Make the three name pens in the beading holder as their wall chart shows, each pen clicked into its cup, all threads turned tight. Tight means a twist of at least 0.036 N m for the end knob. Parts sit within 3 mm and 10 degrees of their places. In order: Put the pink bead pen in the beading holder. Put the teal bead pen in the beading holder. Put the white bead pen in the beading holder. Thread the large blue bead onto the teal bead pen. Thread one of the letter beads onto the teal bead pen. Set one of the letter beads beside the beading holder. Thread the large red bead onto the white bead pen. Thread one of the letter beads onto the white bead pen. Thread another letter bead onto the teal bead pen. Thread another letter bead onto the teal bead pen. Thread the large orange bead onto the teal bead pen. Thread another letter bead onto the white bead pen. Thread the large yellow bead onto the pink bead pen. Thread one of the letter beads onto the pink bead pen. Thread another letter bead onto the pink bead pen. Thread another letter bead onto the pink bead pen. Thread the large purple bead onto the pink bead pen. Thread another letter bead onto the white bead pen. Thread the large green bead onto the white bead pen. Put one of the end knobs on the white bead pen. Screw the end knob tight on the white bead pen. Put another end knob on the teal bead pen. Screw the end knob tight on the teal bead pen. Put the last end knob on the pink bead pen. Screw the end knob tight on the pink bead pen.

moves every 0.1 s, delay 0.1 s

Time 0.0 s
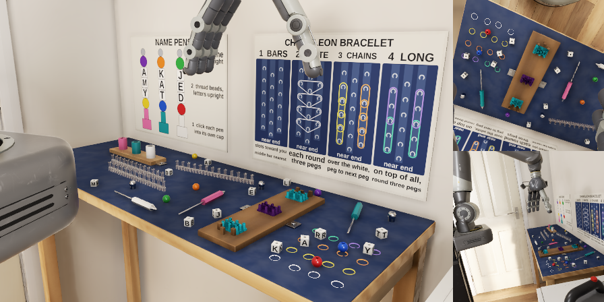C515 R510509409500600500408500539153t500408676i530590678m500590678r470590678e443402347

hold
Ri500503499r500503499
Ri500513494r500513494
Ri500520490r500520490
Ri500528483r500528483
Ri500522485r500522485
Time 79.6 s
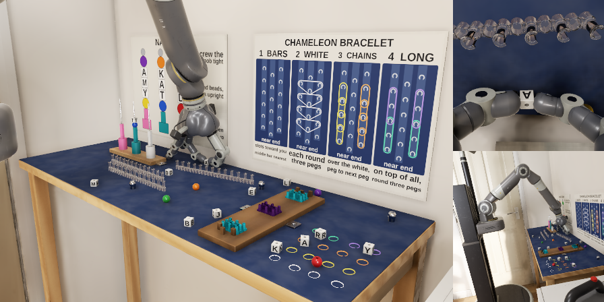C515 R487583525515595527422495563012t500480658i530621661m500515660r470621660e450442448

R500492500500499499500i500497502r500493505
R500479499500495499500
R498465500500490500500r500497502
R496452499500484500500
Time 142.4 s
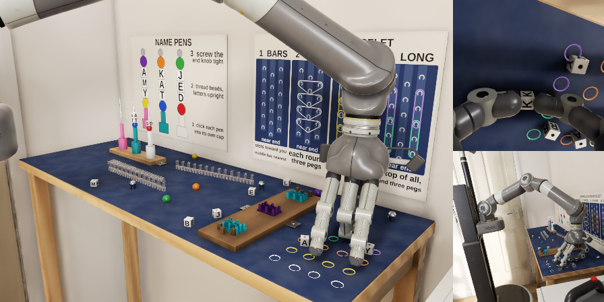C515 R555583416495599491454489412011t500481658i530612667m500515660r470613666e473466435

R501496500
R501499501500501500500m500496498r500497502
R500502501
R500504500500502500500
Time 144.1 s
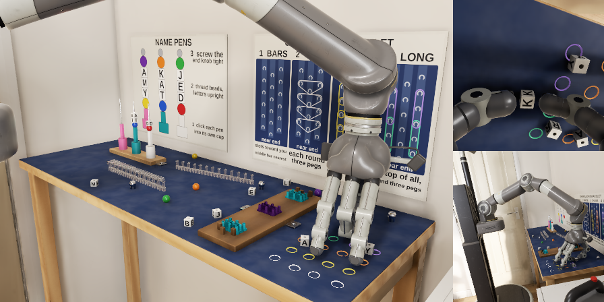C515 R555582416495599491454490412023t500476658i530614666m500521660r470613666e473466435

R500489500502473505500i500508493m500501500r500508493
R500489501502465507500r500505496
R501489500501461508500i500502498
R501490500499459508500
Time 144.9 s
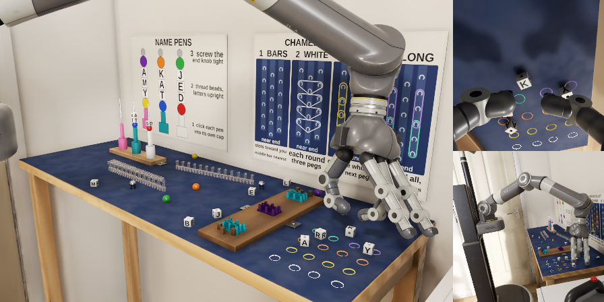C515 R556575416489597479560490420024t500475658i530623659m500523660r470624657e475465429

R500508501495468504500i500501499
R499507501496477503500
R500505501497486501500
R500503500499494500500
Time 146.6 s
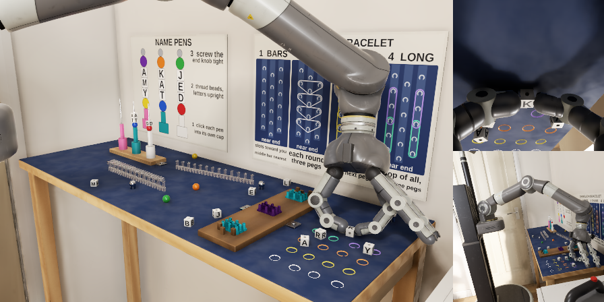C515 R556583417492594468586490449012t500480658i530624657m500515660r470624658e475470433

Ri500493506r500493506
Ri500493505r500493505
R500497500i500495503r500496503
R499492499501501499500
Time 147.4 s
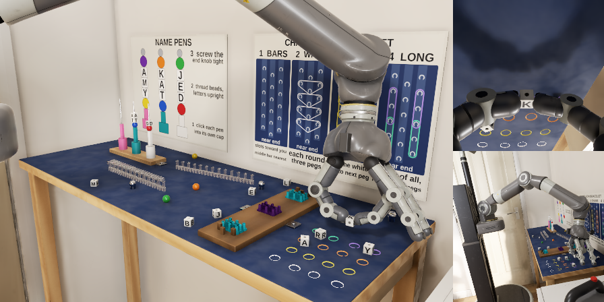C515 R555576415495597475579489439011t500480657i530610669m500514660r470610668e473460430

R483477473513531481500i500499501
R480487470510531480500
R480498469508531479500
R480505469505530479500
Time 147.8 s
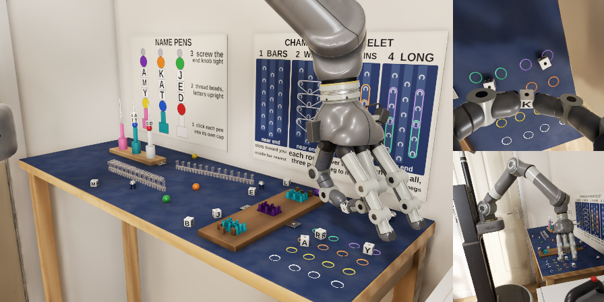C515 R549567404515599492539487409011t500480657i530606671m500514660r470606670e461437421

R480510469502529479500
R481514472499529479500
R482517473497529479500
R483521473494529479500
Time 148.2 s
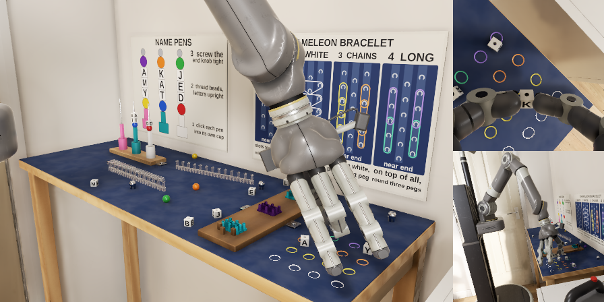C515 R541570390541590484490488401011t500480657i530605671m500514660r470606671e455430419

R483523474493529480500
R487521481493522485500
R492517488493514490500
R497512494495505495500
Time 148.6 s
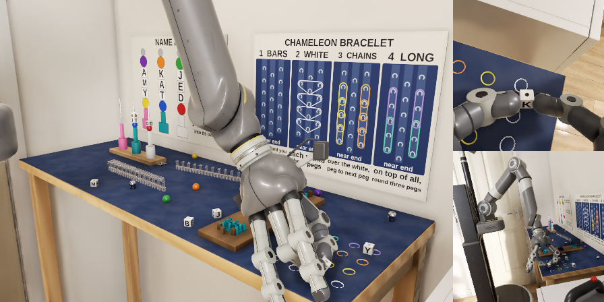C515 R534579379553574459448490415011t500480657i530605671m500514660r470606671e459439429

R500508499498499498500
hold
hold
hold
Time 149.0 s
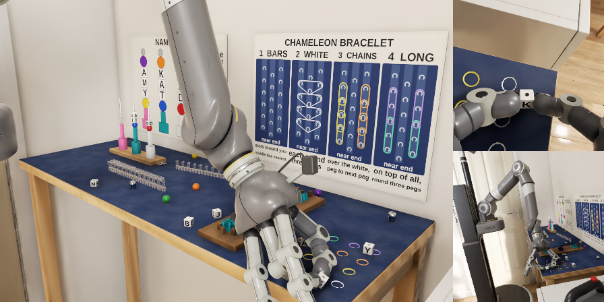C515 R533582377555570454444489418011t500480657i530605671m500514660r470606671e462443432

hold
Rm500498499
R500501500t500501500m500499500
Rt500499500m500501500
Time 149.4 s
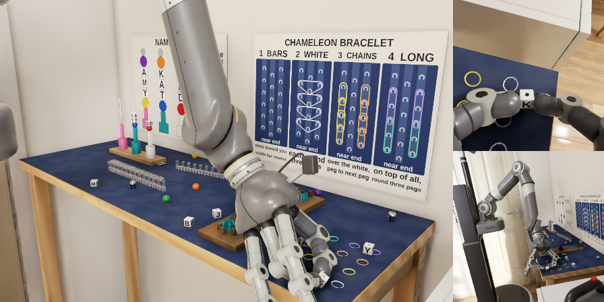C515 R533582377555570454445489417011t500480657i530605671m500514660r470606671e462444432

Rt500497500m500502500
Rt500496500m500504500
Rt500495500i500501499m500506499r500501499
R500497500501500502500t500497500i500510493m500506500r500510494
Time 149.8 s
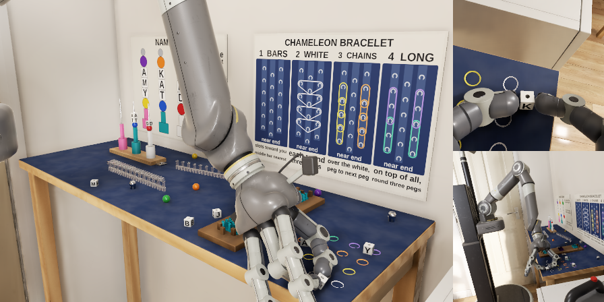C515 R533582377555570454445489417017t500478658i530605671m500517660r470606671e462444432

R500494500503500505500i500515490r500514491
R501492499506500509500i500514490r500514490
R501492498509499513500i500510492r500509493
R501493500511499514500r500505495
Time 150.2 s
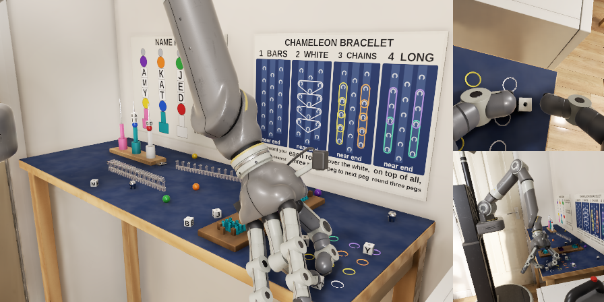C515 R533580377547578459446489417024t500475657i530620661m500522660r470620661e460441431

R501494501512500515500i500505496r500505496
R502495501512500515500r500505496e503506504
R502496499512500515500i500505496e508503488
R500499496513500517500i500502498r500503497e514507480
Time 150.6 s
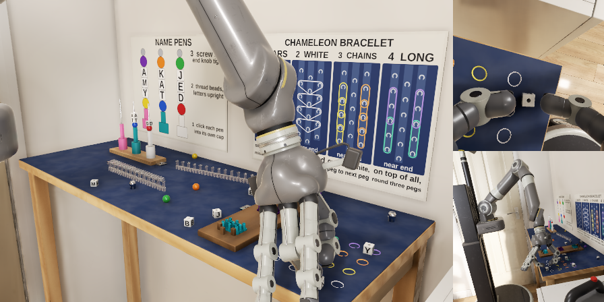C515 R533578378529592474448492415024t500475657i530623658m500522660r470623659e459440433

R500501498513500517500e517511478
R501502498510501513500i500501499
R501502498506501508500i500503497
R500502499
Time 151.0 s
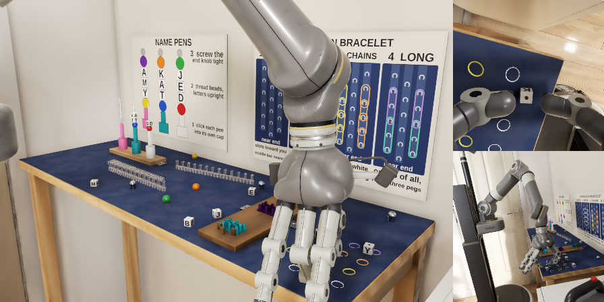C515 R533578377508599489449494414024t500475657i530622659m500522660r470625657e465444426

hold
hold
hold
R498507501501501500500t500505500i500502498m500495500
R496513503501502500500
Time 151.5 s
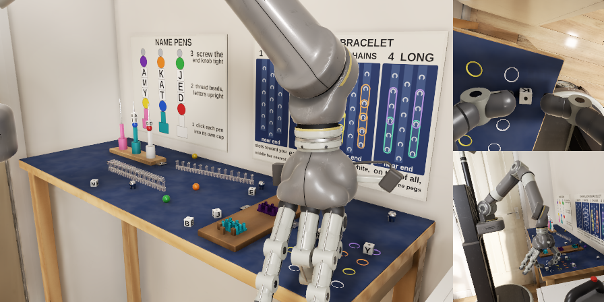C515 R533579377506599490449494414024t500475657i530623659m500522660r470625657e466445424

R497512502500502500500m500495500
R499507501t500504500m500495500
Rm500495500
Rt500503500m500495500
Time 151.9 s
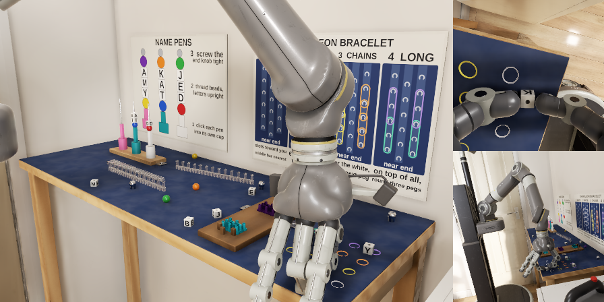C515 R532583378506599490447495415014t500480658i530622660m500517660r470625657e468448425

Rt500499499m500499499r500499501
Rt500501498i500500499m500497497r500495505
Ri500496503m500496497r500493506
Rt500503499i500494505m500495498r500493506
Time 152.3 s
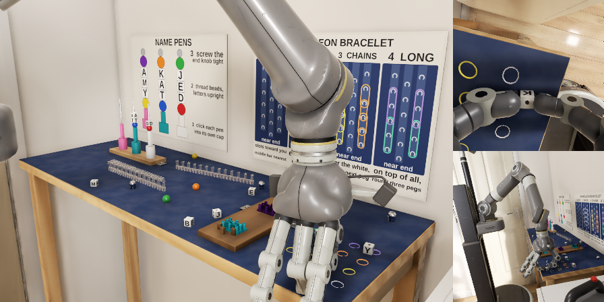C515 R532583378506599490447495415011t500480657i530619662m500514659r470623659e468448425

R500497500i500496503m500496499r500492506
R499493502i500498502r500492506
R495487511i500498501r500492506
R490481522t500503499m500495498r500492505
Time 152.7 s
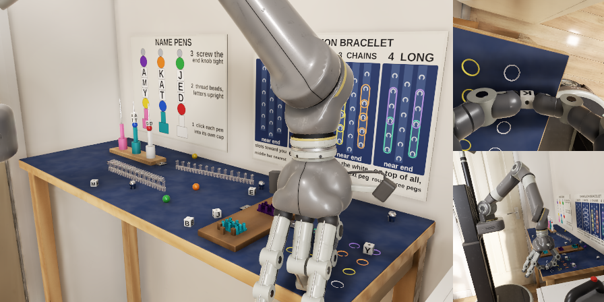C515 R532581378506599490447495415010t500481657i530612668m500514660r470613666e467447425

R483477535i500499501
R479476544i500495503
R475478550i500495503r500495502
R473480552i500498501r500495503
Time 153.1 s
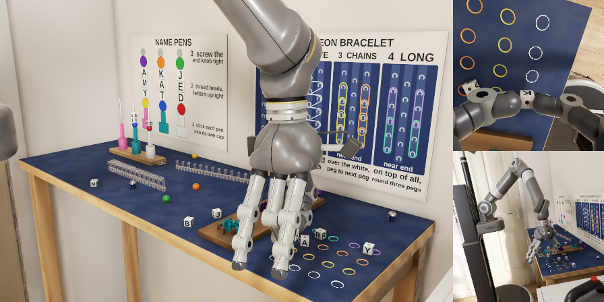C515 R524571395507599491447495415010t500481657i530609670m500514660r470606671e456438434

R472481553i500497501r500495503
R471482554500501501500
R471483554500502501500i500496502
R471483554500503501500i500495502e460487518
